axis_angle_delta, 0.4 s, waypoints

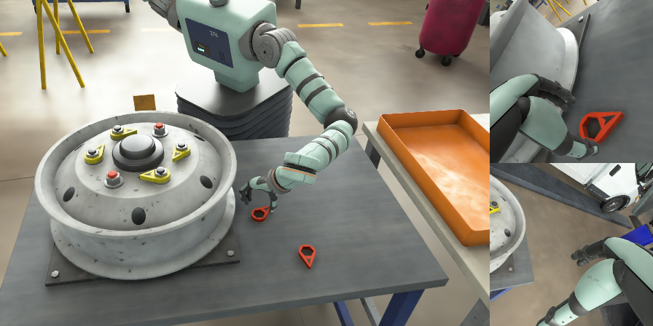R 455 -105 469, 0 0 -100, 100 0 0, 81, tips 13 -10 103, 18 89 104, 3 90 105. L 432 466 44, 0 0 -100, -13 99 0, 55, tips 13 -6 105, 18 -73 106, 3 -73 106. Base. Camera 1041 890 783, -61 -48 -63, -64 76 4

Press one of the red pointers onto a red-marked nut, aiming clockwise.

right position: 0.0 0.0 0.0
left position: 0.0 0.0 -1.6; rotation: -0.08 0.08 -0.99 1.0; gripper: 4.6; thumb: 0.0 -0.4 0.0; index: 0.0 0.4 0.0; middle: 0.0 0.5 0.0
base: 0.0 0.0 0.0
